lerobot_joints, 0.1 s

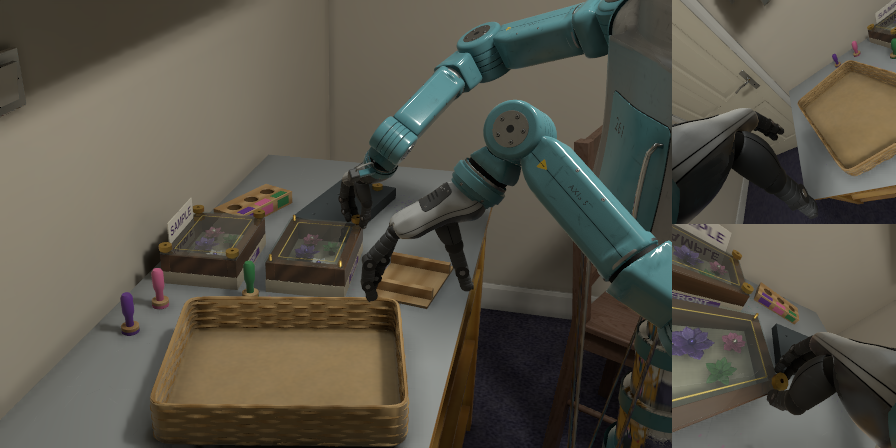R joints 66 52 -92 90 36 -82 119, 487 -398 860, -1 -1 -100, 40 -91 0, 26, tips 15 27 124, 25 68 125, 6 68 125. L joints 44 43 -32 123 37 -98 45, 478 233 1056, 0 0 -100, -100 0 0, 96, tips 15 12 123, 21 -106 124, 4 -106 125. Torso joints 377. Base. Camera 646 1108 1547, -7 -91 -42, -100 8 -1
{"right_j1.pos": 66.0, "right_j2.pos": 51.6, "right_j3.pos": -92.3, "right_j4.pos": 90.4, "right_j5.pos": 35.9, "right_j6.pos": -82.5, "right_j7.pos": 119.2, "right_grip.pos": 27, "right_thumb_x.pos": 15.0, "right_thumb_y.pos": 27.2, "right_thumb_z.pos": 123.6, "right_index_x.pos": 24.6, "right_index_y.pos": 67.8, "right_index_z.pos": 124.9, "right_middle_x.pos": 6.3, "right_middle_y.pos": 68.4, "right_middle_z.pos": 125.2, "left_j1.pos": 44.2, "left_j2.pos": 42.6, "left_j3.pos": -32.4, "left_j4.pos": 123.1, "left_j5.pos": 37.1, "left_j6.pos": -97.6, "left_j7.pos": 45.0, "left_grip.pos": 100, "left_thumb_x.pos": 15.2, "left_thumb_y.pos": 12.0, "left_thumb_z.pos": 123.1, "left_index_x.pos": 21.2, "left_index_y.pos": -105.7, "left_index_z.pos": 124.2, "left_middle_x.pos": 4.1, "left_middle_y.pos": -106.2, "left_middle_z.pos": 125.3, "t1.pos": 377.0, "forward.pos": 0.0, "left.pos": 0.0, "turn_left.pos": 0.0}

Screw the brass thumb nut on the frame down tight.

{"right_j1.pos": 67.4, "right_j2.pos": 60.5, "right_j3.pos": -97.2, "right_j4.pos": 97.5, "right_j5.pos": 29.1, "right_j6.pos": -62.8, "right_j7.pos": 100.9, "right_grip.pos": 23, "right_thumb_x.pos": 15.0, "right_thumb_y.pos": 29.2, "right_thumb_z.pos": 124.6, "right_index_x.pos": 23.5, "right_index_y.pos": 65.3, "right_index_z.pos": 125.9, "right_middle_x.pos": 6.3, "right_middle_y.pos": 64.4, "right_middle_z.pos": 125.2, "left_j1.pos": 44.3, "left_j2.pos": 42.6, "left_j3.pos": -32.4, "left_j4.pos": 123.2, "left_j5.pos": 37.1, "left_j6.pos": -97.7, "left_j7.pos": 45.0, "left_grip.pos": 100, "left_thumb_x.pos": 15.2, "left_thumb_y.pos": 12.0, "left_thumb_z.pos": 123.1, "left_index_x.pos": 21.2, "left_index_y.pos": -105.7, "left_index_z.pos": 124.2, "left_middle_x.pos": 4.1, "left_middle_y.pos": -106.2, "left_middle_z.pos": 125.3, "t1.pos": 376.3, "forward.pos": 0.0, "left.pos": 0.1, "turn_left.pos": 0.0}
